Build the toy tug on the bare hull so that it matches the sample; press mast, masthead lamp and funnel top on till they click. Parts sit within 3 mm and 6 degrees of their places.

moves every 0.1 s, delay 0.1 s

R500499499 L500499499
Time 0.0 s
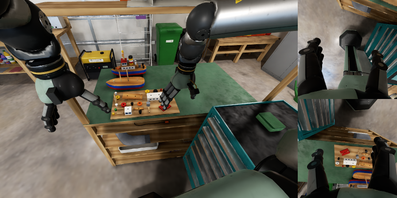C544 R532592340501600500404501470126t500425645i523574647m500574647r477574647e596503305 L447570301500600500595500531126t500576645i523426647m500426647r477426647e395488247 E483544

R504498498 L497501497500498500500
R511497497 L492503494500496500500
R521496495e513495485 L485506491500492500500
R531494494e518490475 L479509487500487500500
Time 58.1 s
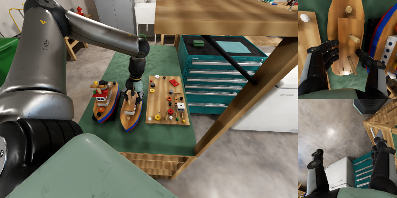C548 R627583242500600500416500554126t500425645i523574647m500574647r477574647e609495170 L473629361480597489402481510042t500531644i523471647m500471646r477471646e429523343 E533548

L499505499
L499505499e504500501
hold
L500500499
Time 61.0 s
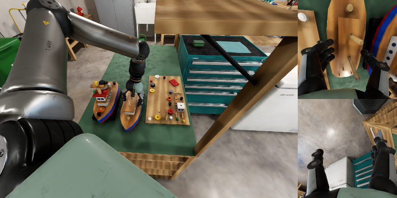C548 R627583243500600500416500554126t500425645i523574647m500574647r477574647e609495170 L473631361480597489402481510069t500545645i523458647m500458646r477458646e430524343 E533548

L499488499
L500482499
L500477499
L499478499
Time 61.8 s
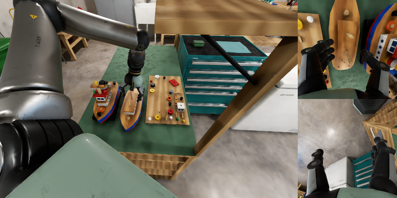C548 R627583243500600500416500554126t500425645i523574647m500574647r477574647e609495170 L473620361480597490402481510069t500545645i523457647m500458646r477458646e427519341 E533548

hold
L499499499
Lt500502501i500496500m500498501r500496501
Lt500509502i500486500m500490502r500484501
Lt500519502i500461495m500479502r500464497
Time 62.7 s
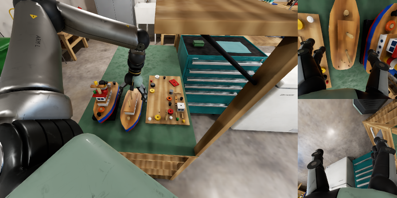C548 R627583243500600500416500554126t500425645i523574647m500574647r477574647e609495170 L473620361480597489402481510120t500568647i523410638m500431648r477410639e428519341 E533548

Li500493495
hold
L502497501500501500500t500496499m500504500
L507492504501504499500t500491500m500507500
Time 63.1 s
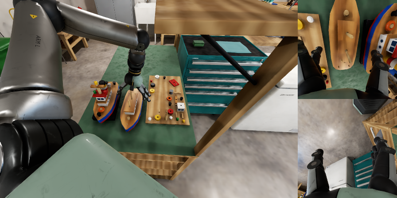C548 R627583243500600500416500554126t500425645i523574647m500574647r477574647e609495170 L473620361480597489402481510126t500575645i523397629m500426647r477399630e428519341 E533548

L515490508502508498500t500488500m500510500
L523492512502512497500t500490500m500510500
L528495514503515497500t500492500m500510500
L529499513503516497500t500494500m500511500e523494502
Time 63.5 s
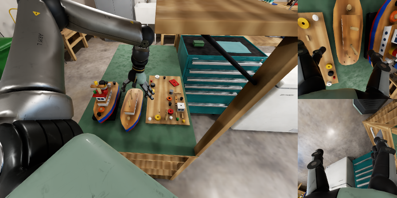C548 R627583243500600500416500554126t500425645i523574647m500574647r477574647e609495170 L479617365481598494404483521109t500563645i523397629m500437647r477399631e432517341 E533548

L528501510503517496500t500495500m500511500e520495501
L524502507503517495500t500494500m500511500
L521503505503517495500t500493500m500511500
L519504502502517495500t500493500m500511500
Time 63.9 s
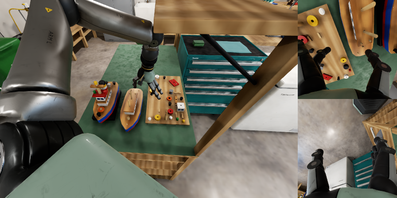C548 R627583242500600500416500554126t500425645i523574647m500574647r477574647e609495170 L491617370486599502411487544089t500557646i523397629m500450647r477399631e440515342 E533548

L517505499502517495500t500492500m500512500e499509504
L514505497502517495500t500492500m500512500e494512505
L511506494501516495500t500491499m500512500e492511504
L509506491501517494500t500491499m500512500e489514504
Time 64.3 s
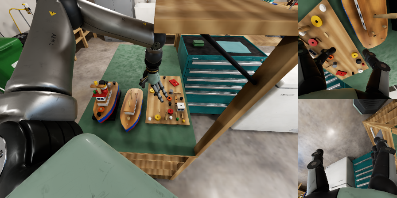C548 R627583243500600500416500554126t500425645i523574647m500574647r477574647e609495170 L500620371495600508426491567065t500548646i523397629m500465647r477399631e439520343 E533548

L506508487501517495500t500491500m500505500e487513503
L504508485500516495500t500491500m500505500e486512502
L502508482499516495500t500490500e483516502
L500509479500516495500t500489500e481516501
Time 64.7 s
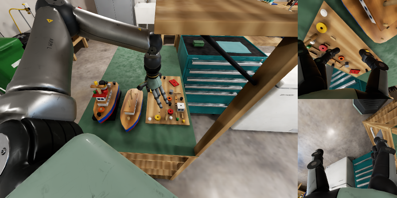C548 R627583242500600500416500554126t500425645i523574647m500574647r477574647e609495170 L503624366504600508443495582049t500540645i523397629m500473647r477399631e435524344 E533548

L497510476500517494500t500498500m500502500
L495510474499516494500t500492498i500502501m500514496r500500499
L492513471498516495500t500498500i500500499m500501500r500498498
L490515468498517496500t500495500i500499499m500498500r500498498e479518497
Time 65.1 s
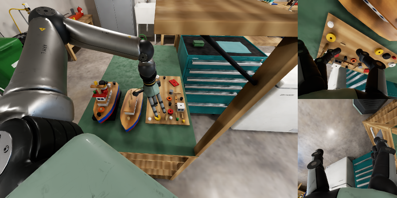C548 R627583243500600500416500554126t500425645i523574647m500574647r477574647e609495170 L503628356514599506465500594036t500532645i523398630m500478646r477399631e425530344 E533548

L490516469498515496500t500496500r500497498e479521497
L490516474498511497500t500497500r500496496
L492514481499508498500r500497497
L496510490499504498500
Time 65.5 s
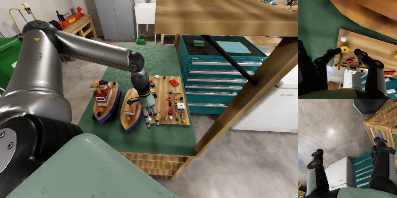C548 R627583243500600500416500554126t500425645i523574647m500574647r477574647e609495170 L499636342520598499488504599033t500527645i523397629m500476646r477398630e416538342 E533548

L498506495
L499502498500500500500
hold
hold
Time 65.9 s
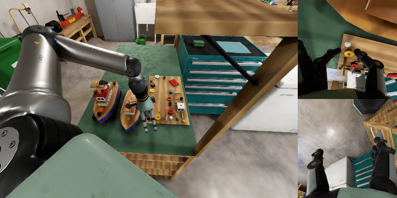C548 R627583243500600500416500554126t500425645i523574647m500574647r477574647e609495171 L498638341521598498490504599033t500527645i523397629m500476646r477397629e415540342 E533548

hold
L500502500
L500505499
L500509499
L500511499
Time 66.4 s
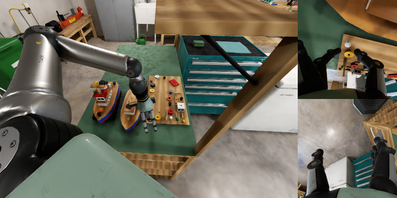C548 R627583243500600500416500554126t500425645i523574647m500574647r477574647e609495171 L498640340521598498490504599033t500527645i523397629m500476646r477397629e416540342 E533548

L499511499
L499509498
L499506499e500509501
L499504499e499509501
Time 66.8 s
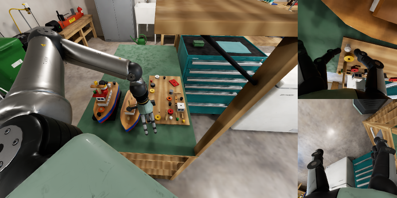C548 R627583243500600500416500554126t500425645i523574647m500574647r477574647e609495170 L498644340521598498490504599033t500527645i523397629m500476646r477397629e417542343 E533548

L500502500e500505501
L500501500
hold
hold
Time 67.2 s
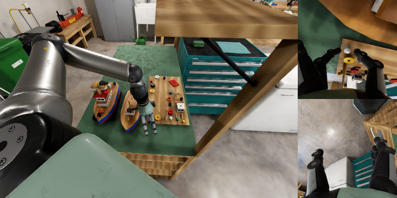C548 R627584243500600500416500554126t500425645i523574647m500574647r477574647e610495171 L499647340521598498490504599033t500527645i523397629m500476646r477397629e417546343 E533548

Lt500499500m500501500
Lt500496500m500504500
L499499498
Lt500496500m500504500
Lt500496500m500504500
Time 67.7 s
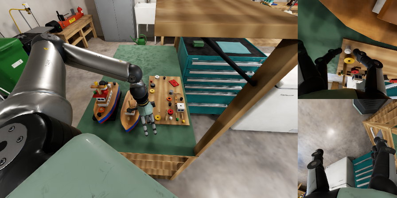C548 R627584243500600500416500554126t500425645i523574647m500574647r477574647e610495171 L498647340521598498490504599027t500524645i523397629m500479646r477397629e417546343 E533548

L500499500t500496500m500504500
Lt500496500m500504500
Lt500496500m500504500
L499499499t500496500m500504500
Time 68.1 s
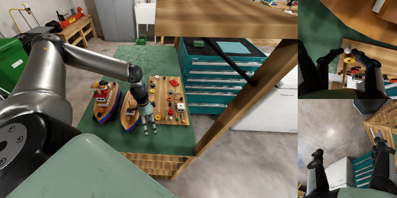C548 R627584243500600500416500554126t500425645i523574647m500574647r477574647e610495171 L499646340521598498490504599018t500519645i523397629m500484646r477397629e417546343 E533548

Lt500501500m500501500
Lt500498499i500502502m500505498r500502502
Lt500494498i500506505m500510496r500506505
hold
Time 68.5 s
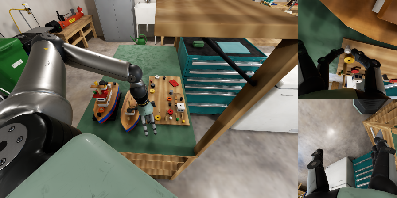C548 R627584243500600500416500554126t500425645i523574647m500574647r477574647e610495171 L498646340521598498490504599016t500519645i523399630m500486646r477399630e417546343 E533548

Li500506505m500508497r500506505
Lt500494498i500506505r500506505
Li500506505r500506505
Li500507505r500507505
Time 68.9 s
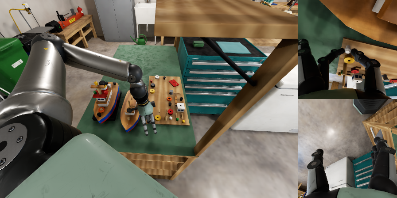C548 R627584243500600500416500554126t500425645i523574647m500574647r477574647e610495171 L498646340521598498490504599015t500518645i523405636m500486646r477405636e417546343 E533548

Lt500496499i500504503m500505499
Lt500497499i500500499m500503499r500501500
Lr500499499
Li500497497r500500499
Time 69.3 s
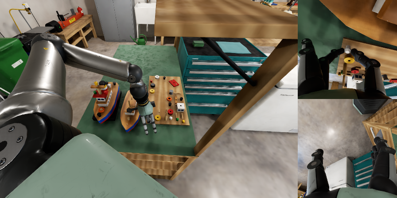C548 R627584243500600500416500554126t500425645i523574647m500574647r477574647e610495171 L498646340521598498490504599016t500518645i523411640m500485646r477410639e417546343 E533548

Li500494496
L499498499
L499491500
L498482502
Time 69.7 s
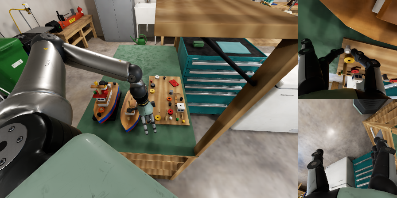C548 R627584243500600500416500554126t500425645i523574647m500574647r477574647e610495170 L498645340521598498490504599016t500518645i523407637m500485646r477411639e416545343 E533548

L493473510500497500500r500498500
L487467519500494500500
L482467526500492500500
L479468532500491500500m500505498r500498498
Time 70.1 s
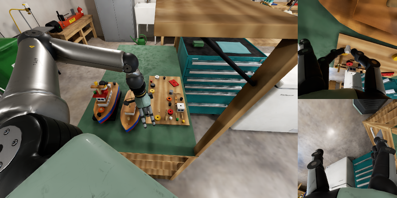C548 R627584243500600500416500554126t500425645i523574647m500574647r477574647e609495171 L494634346521598499484504599016t500518645i523406636m500485646r477408638e411542340 E533548

L477472535500490500500m500506498r500497497
L476475536500490500500t500496499i500500499m500507498r500498498
L476479537500489500500t500495498i500501501m500508497r500504503
L476483537501489500500t500496499i500502501m500507498r500507504e494496494
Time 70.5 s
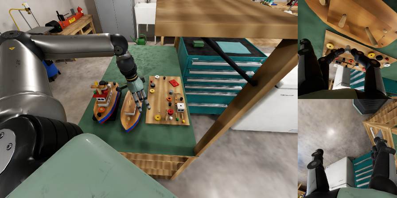C548 R627584243500600500416500554126t500425645i523574647m500574647r477574647e610495171 L485622362522598502469505595015t500518645i523407637m500485646r477407636e403541335 E533548

L479492531501491501500m500505498
L484500523501493501500t500497499i500498498m500504499r500502501
L491506513i500495496
L496507505500498500500i500493495r500498499
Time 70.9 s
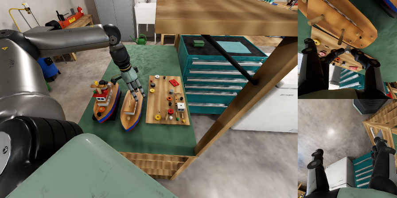C548 R627583243500600500416500554126t500425645i523574647m500574647r477574647e609495170 L476619374521598505458504590015t500518645i523412641m500485646r477413640e400540333 E533548

L499504500r500498499
hold
hold
L500499499
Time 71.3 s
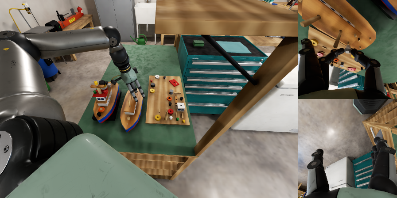C548 R627583243500600500416500554126t500425645i523574647m500574647r477574647e609495170 L476621375521598505457505590015t500518645i523408638m500485647r477410639e400541333 E533548

hold
L500502500498500500500
L500504500496500499500
L501505500496500498500
L500504500497500499500
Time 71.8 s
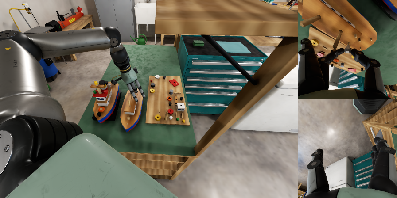C548 R627583243500600500416500554126t500425645i523574647m500574647r477574647e609495170 L476622375522598501457508590015t500518645i523407637m500485647r477410639e401541334 E533548

L500504500
L500505499
L499505499
L499505499
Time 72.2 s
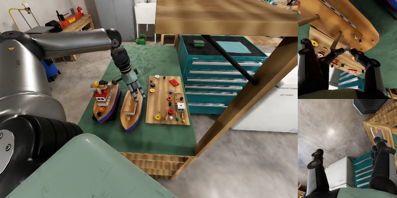C548 R627583243500600500416500554126t500425645i523574647m500574647r477574647e609495170 L476625375522597499457510590015t500518645i523407637m500485647r477410639e402541334 E533548

L500505499
L500505499
L499503499
L499501499
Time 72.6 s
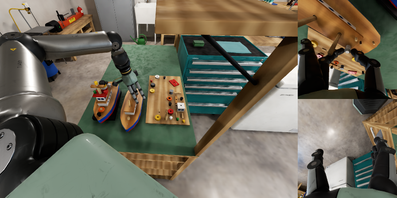C548 R627583243500600500416500554126t500425645i523574647m500574647r477574647e609495170 L476627376522597500457510590015t500518645i523407637m500485647r477410639e402542334 E533548

hold
L500500499
hold
Lt500499500i500498499m500502499
Lt500501500i500499500m500501500
Lm500499500
Lt500501500
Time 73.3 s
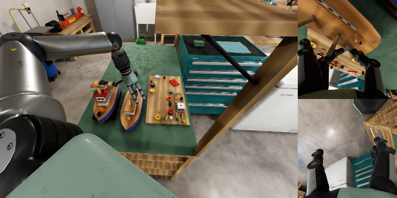C548 R627583243500600500416500554126t500425645i523574647m500574647r477574647e609495171 L476627376522597500457510590017t500519645i523407637m500484647r477410639e402542334 E533548

Lt500501500m500499500
Lt500502500m500498500
Lt500505500m500495500r500499499
Lt500506500i500494496m500494500r500493495
Lt500504500i500492494m500495500r500491493
Li500492493r500490493
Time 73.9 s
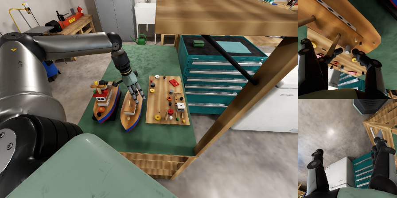C548 R627583243500600500416500554126t500425645i523574647m500574647r477574647e609495170 L476628376522597500457510590027t500524645i523406636m500479647r477407637e402542334 E533548

Lt500501500i500494495r500493495
hold
L500495499i500498498r500498498
L501487499
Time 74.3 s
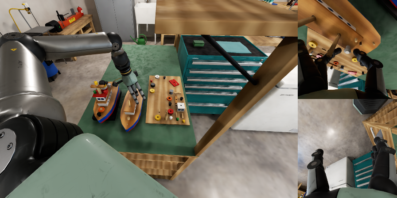C548 R627583243500600500416500554126t500425645i523574647m500574647r477574647e609495170 L476628376522597500457510590030t500525645i523398630m500477647r477398630e402542334 E533548

L511486498500500499500i500499499r500498498
L528491498501499498500i500497497r500497497
L542498496502499498500e524491514
L547502493503499497500e529493515
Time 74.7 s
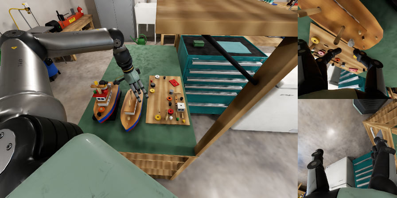C548 R627583243500600500416500554126t500425645i523574647m500574647r477574647e610495171 L482623376524597500456511589030t500525645i523400631m500477647r477400631e405541336 E533548

L548503488503498497500e526494513
L546505483503498497500
L543506478503498496500
L540507473503498496500
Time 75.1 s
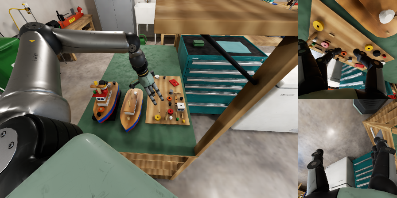C548 R627583243500600500416500554126t500425645i523574647m500574647r477574647e609495170 L503625371527596505454508589030t500525645i523400631m500477647r477400631e417538342 E533548

L536508469503498497500
L534510465503499497500e525502509
L529511463503499496500e524502507
L525514461503499497500
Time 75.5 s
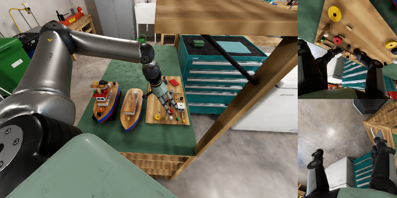C548 R627583243500600500416500554126t500425645i523574647m500574647r477574647e609495170 L520629359531594510452506588030t500525645i523400631m500477647r477400631e427539346 E533548

L519515464502499497500
L513514472501499498500
L507513481501499498500
L503510490501500499500
